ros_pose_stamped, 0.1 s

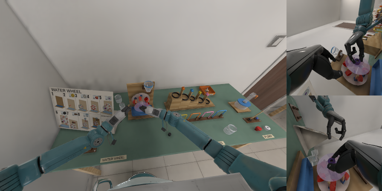R 516 -44 904, 70 49 -53, -1 74 67, 10, tips 16 29 124, 15 63 125, 7 45 63. L 479 50 959, 80 -44 -40, -8 59 -80, 24, tips 16 -19 125, 15 -74 125, 6 -44 74. Base. Head -6 46. Camera 123 -8 1446, 69 -7 -72, -10 -99 0
right_pose: {position: {x: 0.5161, y: -0.0440, z: 0.9041}, orientation: {x: 0.131, y: 0.864, z: 0.334, w: 0.354}}
right_gripper: {position: 0.0101}
right_thumb: {thumb_x: 0.0155, thumb_y: 0.0290, thumb_z: 0.1240}
right_index: {index_x: 0.0152, index_y: 0.0633, index_z: 0.1249}
right_middle: {middle_x: 0.0066, middle_y: 0.0449, middle_z: 0.0628}
left_pose: {position: {x: 0.4785, y: 0.0499, z: 0.9593}, orientation: {x: -0.235, y: 0.803, z: -0.388, w: 0.386}}
left_gripper: {position: 0.0244}
left_thumb: {thumb_x: 0.0156, thumb_y: -0.0195, thumb_z: 0.1245}
left_index: {index_x: 0.0154, index_y: -0.0739, index_z: 0.1253}
left_middle: {middle_x: 0.0060, middle_y: -0.0438, middle_z: 0.0739}
base: {forward: 0.0000, left: 0.0000, turn_left: 0.000}
head: {pan: -0.104, tilt: 0.803}

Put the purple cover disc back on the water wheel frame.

right_pose: {position: {x: 0.5216, y: -0.0437, z: 0.9040}, orientation: {x: 0.131, y: 0.864, z: 0.334, w: 0.354}}
right_gripper: {position: 0.0000}
right_thumb: {thumb_x: 0.0166, thumb_y: 0.0440, thumb_z: 0.1193}
right_index: {index_x: 0.0175, index_y: 0.0493, index_z: 0.1209}
right_middle: {middle_x: 0.0066, middle_y: 0.0449, middle_z: 0.0627}
left_gripper: {position: 0.0243}
left_thumb: {thumb_x: 0.0153, thumb_y: -0.0190, thumb_z: 0.1245}
left_index: {index_x: 0.0155, index_y: -0.0738, index_z: 0.1253}
left_middle: {middle_x: 0.0057, middle_y: -0.0436, middle_z: 0.0736}
base: {forward: 0.0000, left: -0.0002, turn_left: 0.000}
